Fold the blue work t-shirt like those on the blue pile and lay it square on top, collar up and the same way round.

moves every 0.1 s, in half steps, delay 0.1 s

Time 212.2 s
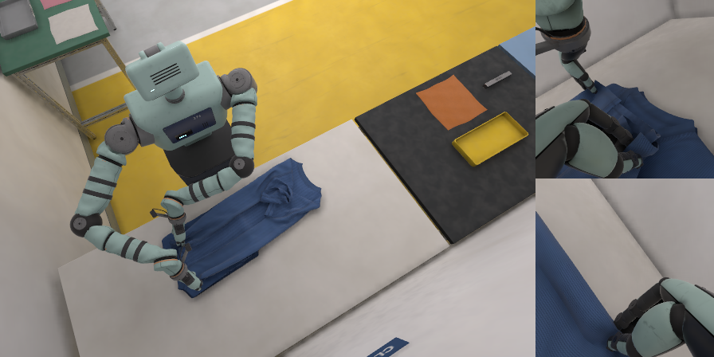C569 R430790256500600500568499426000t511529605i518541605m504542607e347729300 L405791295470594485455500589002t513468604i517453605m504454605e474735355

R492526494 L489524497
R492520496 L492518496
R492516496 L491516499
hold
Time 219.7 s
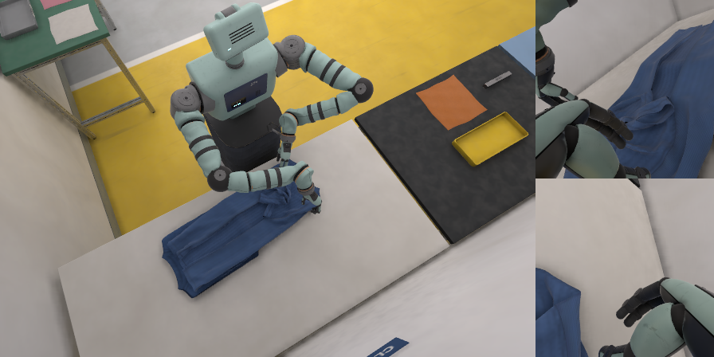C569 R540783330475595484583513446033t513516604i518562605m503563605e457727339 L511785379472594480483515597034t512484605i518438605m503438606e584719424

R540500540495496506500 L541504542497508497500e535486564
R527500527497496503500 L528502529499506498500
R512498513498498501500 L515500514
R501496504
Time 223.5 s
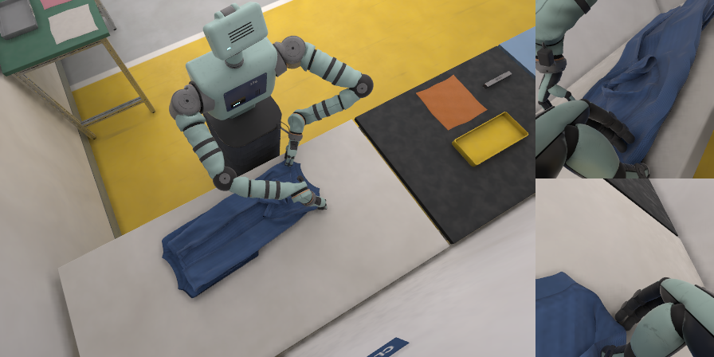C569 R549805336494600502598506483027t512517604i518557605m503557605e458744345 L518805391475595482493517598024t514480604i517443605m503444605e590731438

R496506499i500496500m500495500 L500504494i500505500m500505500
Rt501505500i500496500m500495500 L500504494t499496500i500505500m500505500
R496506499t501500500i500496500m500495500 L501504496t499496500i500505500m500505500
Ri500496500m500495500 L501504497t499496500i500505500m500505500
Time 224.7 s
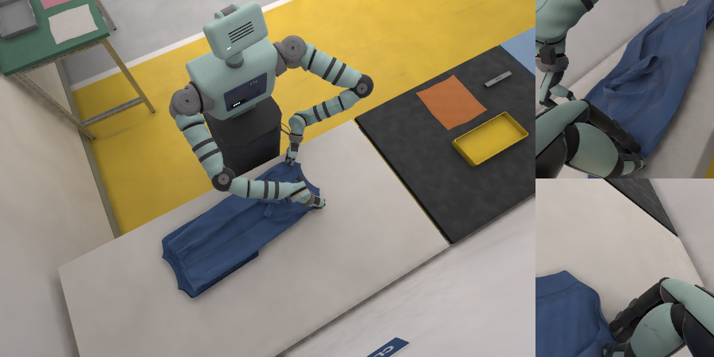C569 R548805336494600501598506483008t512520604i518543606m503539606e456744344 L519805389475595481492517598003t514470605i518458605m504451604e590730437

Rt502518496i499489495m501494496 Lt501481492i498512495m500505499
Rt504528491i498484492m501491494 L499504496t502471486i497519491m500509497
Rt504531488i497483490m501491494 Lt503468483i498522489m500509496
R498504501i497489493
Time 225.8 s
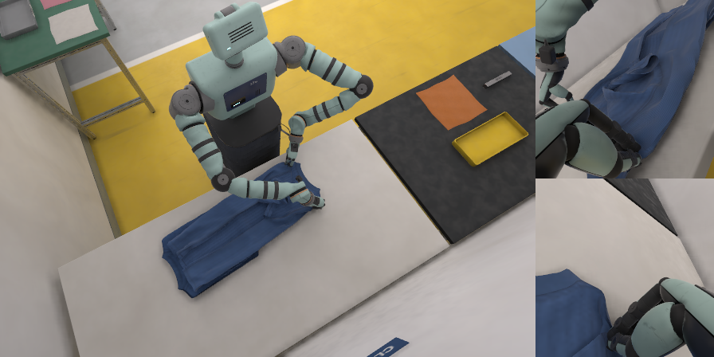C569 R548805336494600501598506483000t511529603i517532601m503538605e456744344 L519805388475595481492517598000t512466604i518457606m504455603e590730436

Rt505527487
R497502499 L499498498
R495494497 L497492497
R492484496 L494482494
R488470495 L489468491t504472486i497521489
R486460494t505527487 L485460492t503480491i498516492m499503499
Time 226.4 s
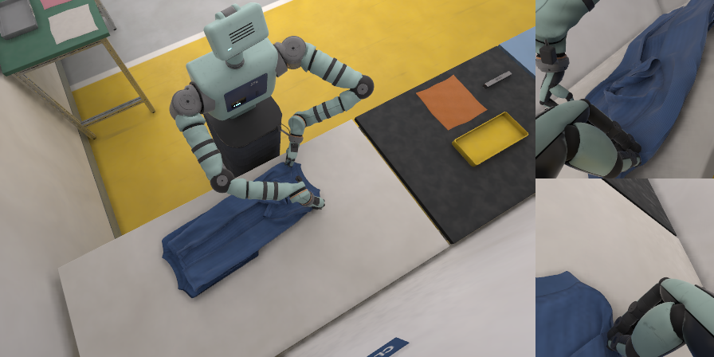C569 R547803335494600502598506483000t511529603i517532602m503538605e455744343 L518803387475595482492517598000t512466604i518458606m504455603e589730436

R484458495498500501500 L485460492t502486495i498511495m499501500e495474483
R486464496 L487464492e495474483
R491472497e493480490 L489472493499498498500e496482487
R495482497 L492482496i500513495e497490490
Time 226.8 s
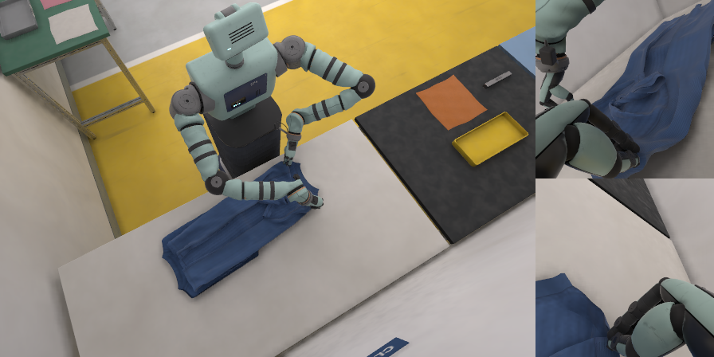C569 R545795334494600501598506482000t511529603i517532602m503538605e452740340 L515795385476595481492517598000t510465604i516456606m503454604e589724433

Le499494496
hold
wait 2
R496496501
hold
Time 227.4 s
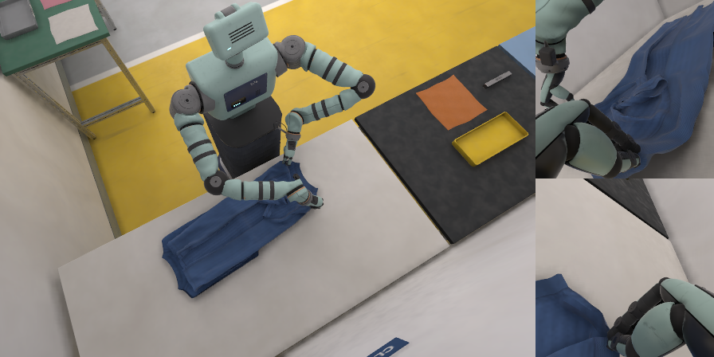C569 R544794333494600501598506482000t511529603i517532601m503538605e451738339 L515794385476595481492517598000t511466604i517457606m503454604e588723432

hold
hold
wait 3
R493490498 L493488498
R487480493499502498500 L487480493
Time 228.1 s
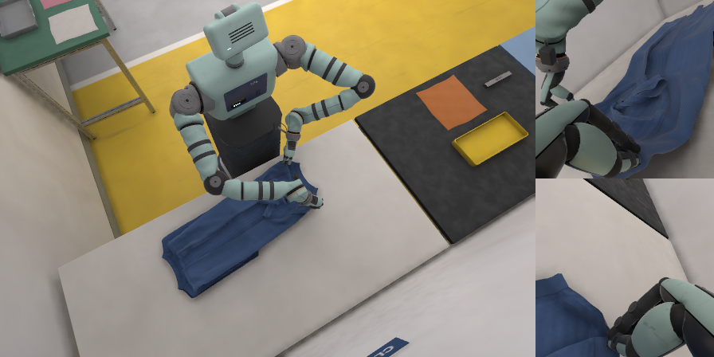C569 R544794333494600501598506482000t511529603i517532601m503538605e451738339 L515793385476595481492517598000t511466604i517457606m503454604e588723432

R482468489 L481470487501500497500
R478462484500500500500 L476462483
R476458483 L471458482501500497500e480464462
R473454481 L471456480503500497500
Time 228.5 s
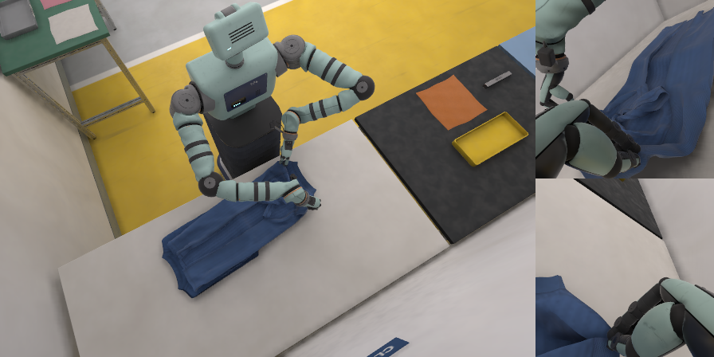C569 R540787330494600501598506482000t511529603i517532601m503538605e447735336 L511787381477596482492517598000t511466604i517457606m503454604e586720427

R473452481 L471454480503502497500
R473454481 L471454480501502497500
R473454481 L471454482501500497500
R474452483 L471454482503500495500
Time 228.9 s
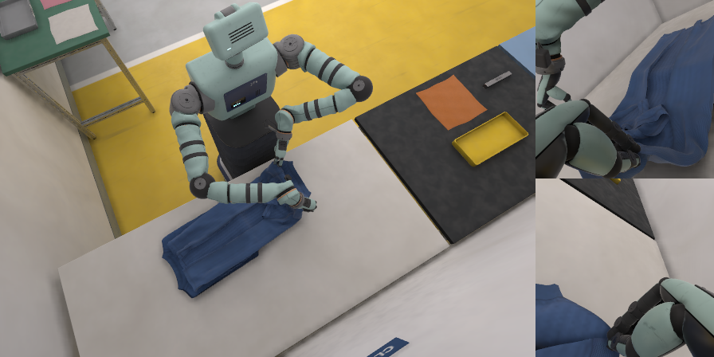C569 R535777326494600501598506482000t511529603i517532601m503538605e441729333 L505777377479597484493515599000t511466604i517457606m503454604e580711419

R473454481 L471454480e466448471
R473454481 L471454480501500497500e467452477
R473454481 L471454482503500497500e467454481
R476454483 L472454479503500495500
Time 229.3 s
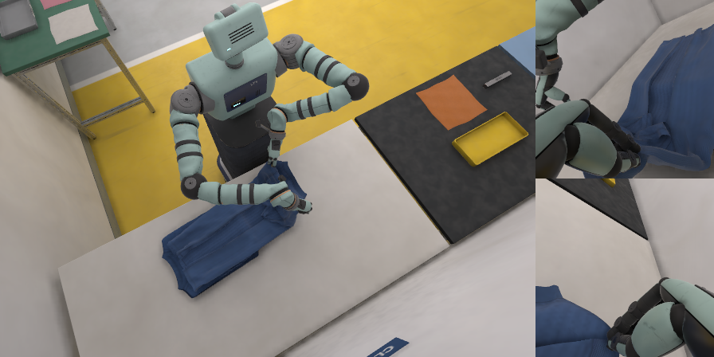C569 R529768321494600501598506482000t511529603i517532601m503538605e436724331 L498768372482597486493513599000t511466604i517457606m503454604e573700413

R476454483 L473454481503500495500
R474454483 L473454481503500495500
R474454483 L471454482503500495500
R474454483 L471454480503500495500
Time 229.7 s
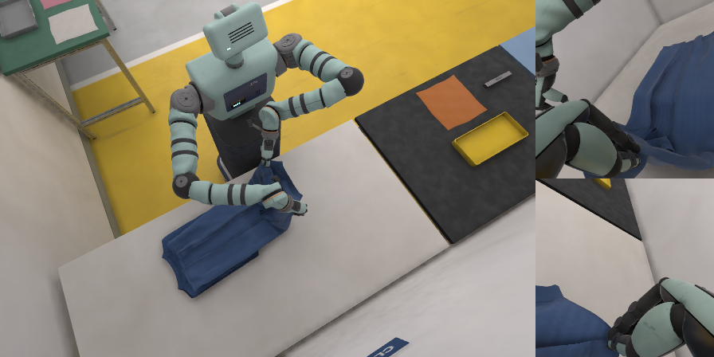C569 R523758317494600501598506482000t511529603i517532601m503538605e431719330 L492758368486598488494511599000t511466604i517457606m503454604e565690410

R476454483 L471454480503500497500
R476454483 L473454481503500497500
R476456484 L476456483503500495500
R479460486 L478460484503500495500
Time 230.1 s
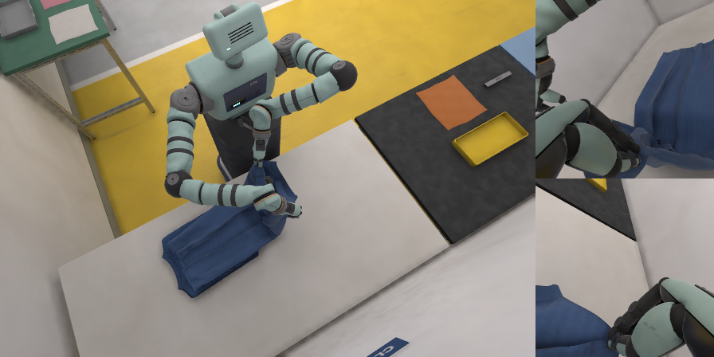C569 R518749313494600501598506482000t511529603i517532601m503538605e426714329 L486749363489599491494508599000t511466604i517457606m503454604e558681408

R484468488 L482468489
R489476493 L487476492501500497500
R495486497
R499494503 L499494503
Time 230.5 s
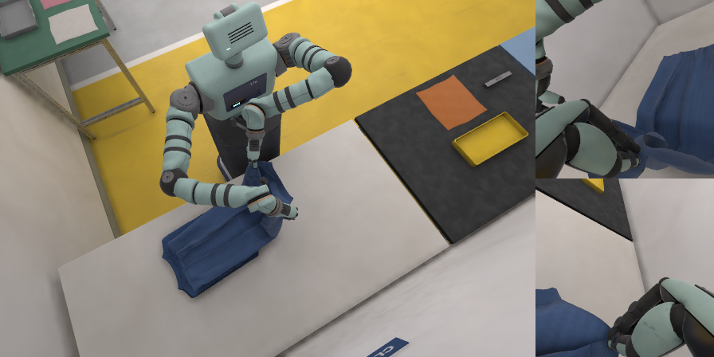C569 R514743310495600501598506482000t511529603i517532601m503538605e424711329 L482743360492599493494507600000t511466604i517457606m503454604e552676408

hold
hold
hold
hold
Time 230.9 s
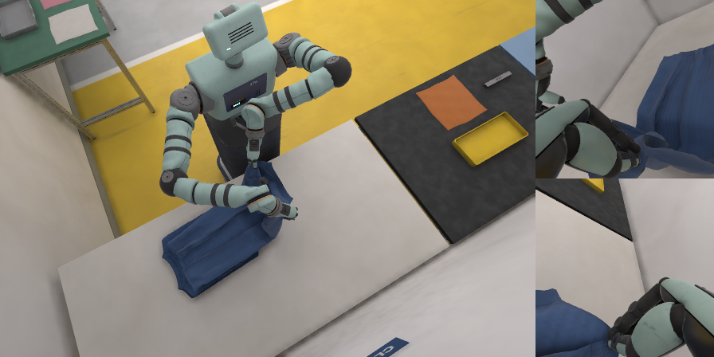C569 R514743310494600501598506482000t511529603i517532601m503538605e424710329 L482743360492599493494507600000t511466604i517457606m503454604e552676408

R501496504 L501498504
R504498505 L503498503
hold
hold
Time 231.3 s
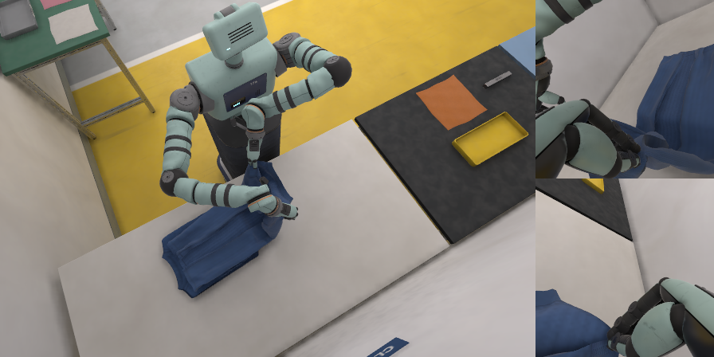C569 R514743310494600501598506482000t511529603i517532601m503538605e424710329 L483743360492599493494507600000t511466604i517457606m503454604e552676408

hold
hold
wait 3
B500493500
B501482500
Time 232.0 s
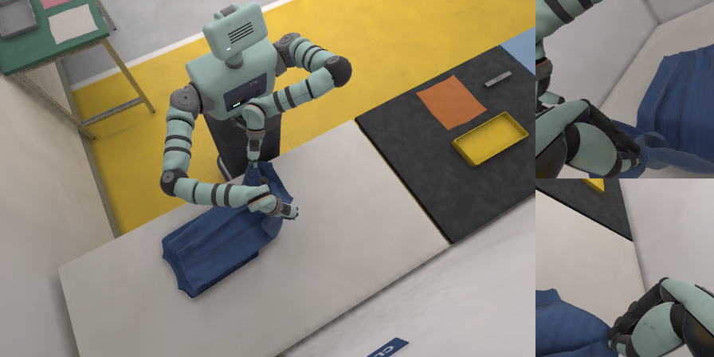C569 R514743310494600501598506482000t511529603i517532601m503538605e424710329 L483743360492599493494507600000t511466604i517457606m503454604e552676408

L494498500 B502470500
B502458500
B503449500
B503442500
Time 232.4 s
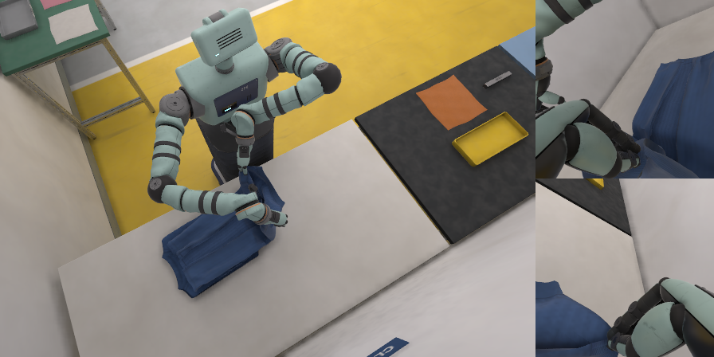C569 R503743302494600501598506482000t511529603i517532601m503538605e414711322 L471743352492599492494507600000t511466604i517457606m503454604e542676401

B503439500
B503438501
R502494506500500500500 B503439500
B503444500
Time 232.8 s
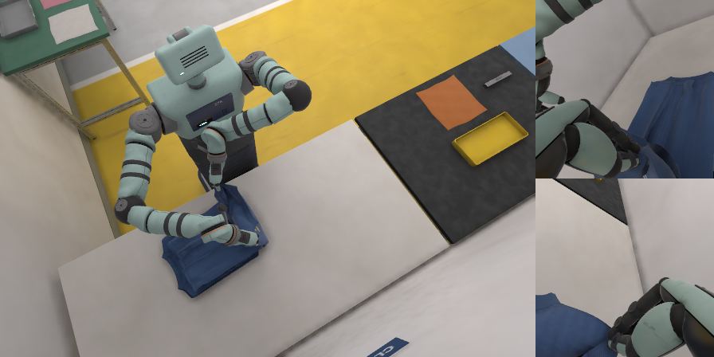C569 R480743286494600501598506482000t511529603i517532601m503538605e392710307 L448743336492599493494507600000t511466604i517457606m503454604e521676386

B503451500
B502461500
B501472500
B501484500
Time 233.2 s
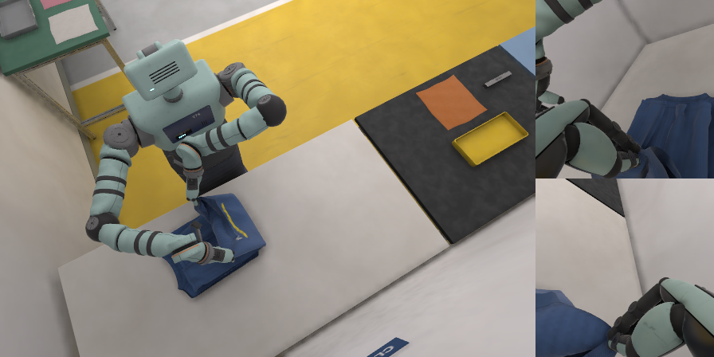C569 R463743274495600501598505482000t511529603i517532601m503538605e375710295 L431743324492599493494507600000t511466604i517457606m503454604e503676374

hold
hold
hold
hold
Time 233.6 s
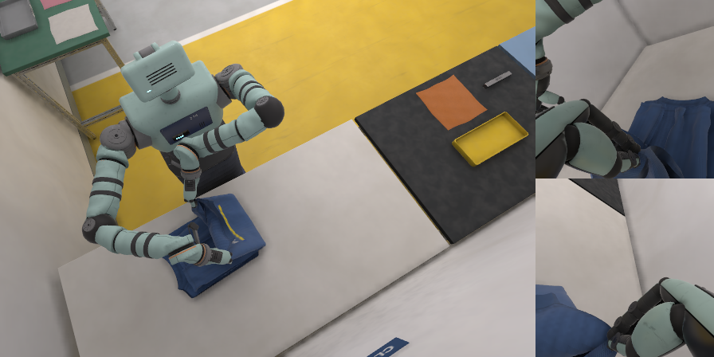C569 R462743274494600501598506482000t511529603i517532601m503538605e372710292 L431743324492599492494507600000t511466604i517457606m503454604e500676372

hold
hold
hold
hold
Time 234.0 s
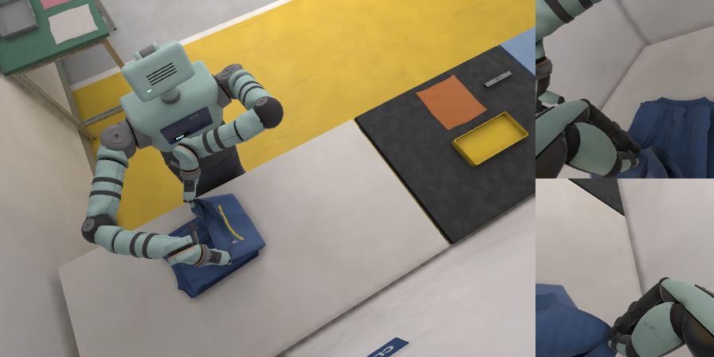C569 R461743273495600501598506482000t511529603i517532601m503538605e371710292 L429743323492599493494507600000t511466604i517457606m503454604e499676371

hold
hold
hold
hold
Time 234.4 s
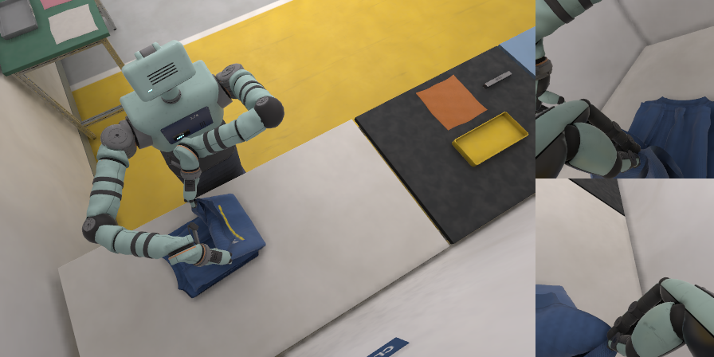C569 R462743273494600501598506482000t511529603i517532601m503538605e371710292 L430743323492599493494507600000t511466604i517457606m503454604e499676371

hold
hold
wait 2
R504496505 L504498505 B500498500
R508496506 L508498506 B499496500
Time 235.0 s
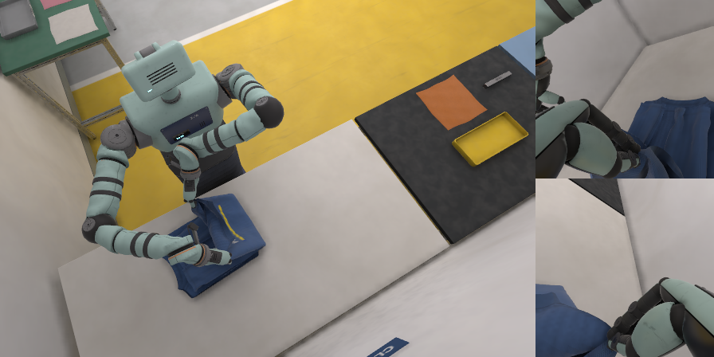C569 R462743273494600501598506482000t511529603i517532601m503538605e371710292 L430743323492599493494507600000t511466604i517457606m503454604e499676371

R509498508 L511496507 B499494500
R509498510 L511496509 B499493500
R514496510 L514498510 B499491500
R520496510 L518498511 B499490500
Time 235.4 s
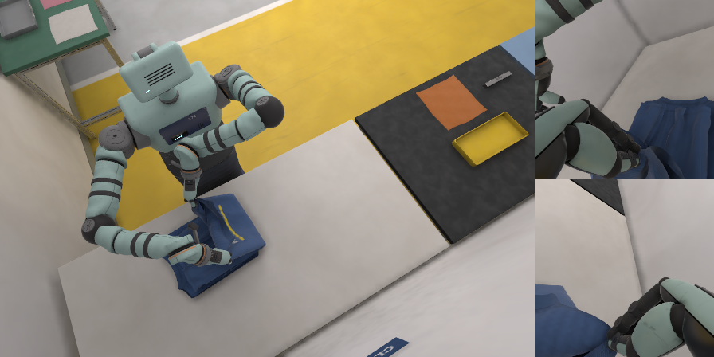C569 R462743273494600501598506482000t511529603i517532601m503538605e371710292 L430743323492599492494507600000t511466604i517457606m503454604e500676372

R523496512 L521496512 B499488500
R523496514 L523496514 B498487500
R524496516 L524498516 B498486500
R524496516 L524498516 B498486500
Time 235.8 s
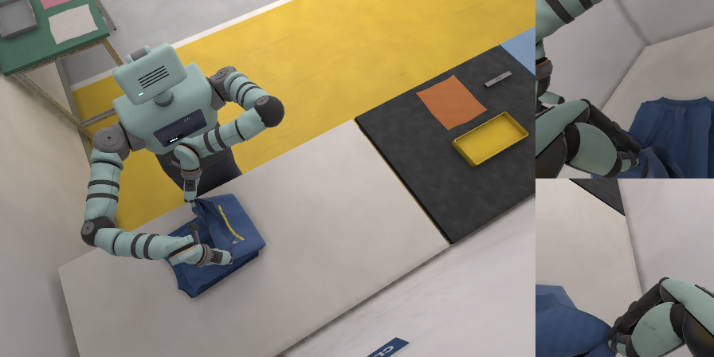C569 R462743273494600501598506482000t511529603i517532601m503538605e371710290 L430743323492599492494507600000t511466604i517457606m503454604e499676372

R526496517 L526498515 B498485500
R528498516 L530496516 B498484500
R528498516 L530496516 B498484500
R528496514 L528498514 B498484499
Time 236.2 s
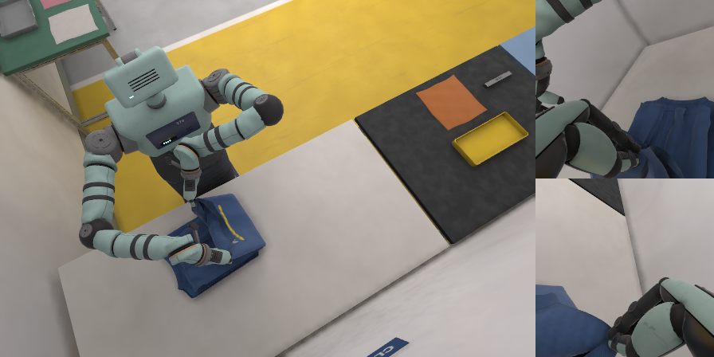C569 R462743273494600501598506482000t511529603i517532601m503538605e370710288 L430743323492599492494507600000t511466604i517457606m503454604e499677374

R526496515 L526498517 B498485499
R526496517 L526498517 B498485500
R526496517 L526498515 B498485500
R524496516 L523498514 B498486500
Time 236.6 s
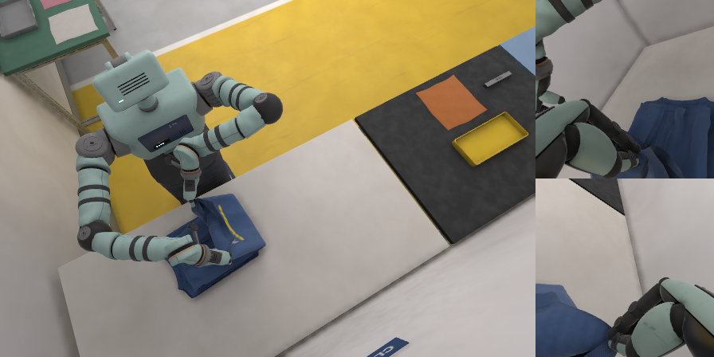C569 R462743273494600501598506482000t511529603i517532601m503538605e370710286 L430743323492599492494507600000t511466604i517457606m503454604e499678376

R521498512 L521496512 B498488500
R520498510 L521496512 B498489500
R519496513 L519498513 B499490500
R514496510 L516498510 B499491500
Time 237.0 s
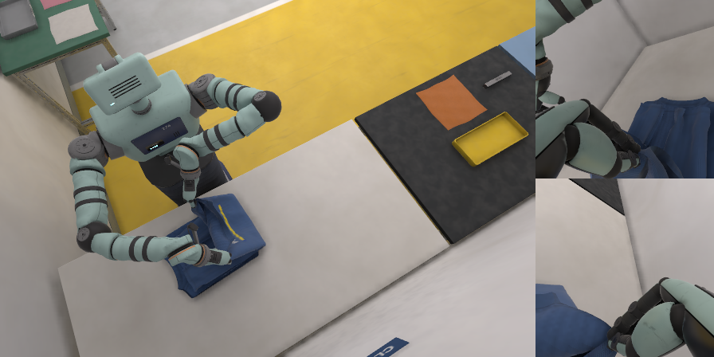C569 R461743273494600501598506482000t511529603i517532601m503538605e369709286 L430743323492599492494507600000t511466604i517457606m503454604e498678378

R511496507 L513498507 B499493500
R508496506 L508498506 B499495500
R506496505 L504496505 B500497500
L502496506
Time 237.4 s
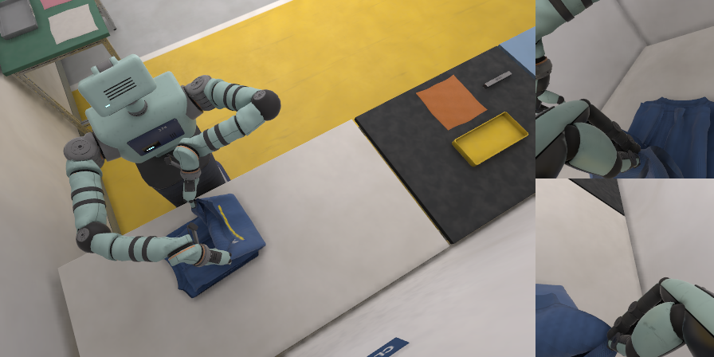C569 R461743273494600501598506482000t511529603i517532601m503538605e369709285 L430743323492599492494507600000t511466604i517457606m503454604e497679380

R501498504
hold
hold
hold
